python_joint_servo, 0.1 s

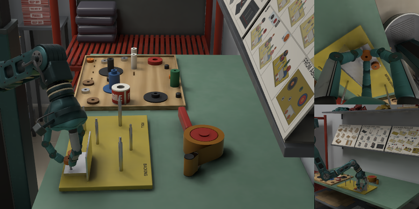R joints -61 15 102 -17 -81 -157, 319 366 59, 0 0 -100, -82 -58 0, 23, tips 0 -20 152, 16 9 152, -18 10 152. Torso joints 685. Base. Camera 1299 613 688, -90 -3 -44, -4 100 1
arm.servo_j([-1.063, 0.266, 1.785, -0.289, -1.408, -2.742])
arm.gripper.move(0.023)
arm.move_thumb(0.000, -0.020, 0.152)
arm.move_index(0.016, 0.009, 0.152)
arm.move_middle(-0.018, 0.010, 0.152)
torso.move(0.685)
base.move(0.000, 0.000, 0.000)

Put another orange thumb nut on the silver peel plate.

arm.servo_j([-1.063, 0.256, 1.755, -0.291, -1.372, -2.731])
arm.gripper.move(0.008)
arm.move_thumb(0.000, -0.013, 0.149)
arm.move_index(0.009, 0.003, 0.148)
arm.move_middle(-0.011, 0.003, 0.149)
